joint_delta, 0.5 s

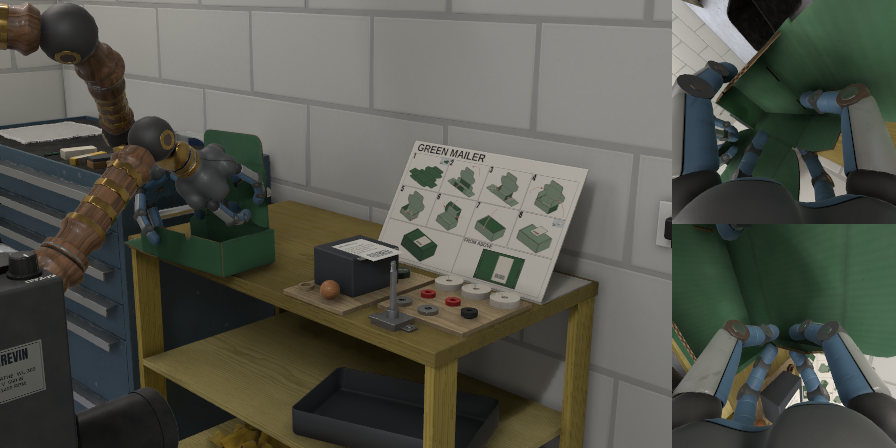R joints -4 11 -12 115 -3 -70 63, 777 -72 137, 81 16 -57, 47 -77 44, 31, tips 0 -24 179, 23 0 179, -1 27 180, -23 -3 179. L joints -27 87 125 82 -61 -93 -145, 758 113 49, 12 -74 -66, -11 65 -75, 75, tips 0 44 178, 94 0 181, 0 -50 179, -57 -16 181. Torso joints 402. Base. Camera -244 -1490 573, 64 72 -27, 74 -67 0

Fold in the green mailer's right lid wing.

R602517541536761363181494t500500500i500500500m502494498r500502500 L501497502496501501499507t500508502i495500501m500500500r506500499 B500500500
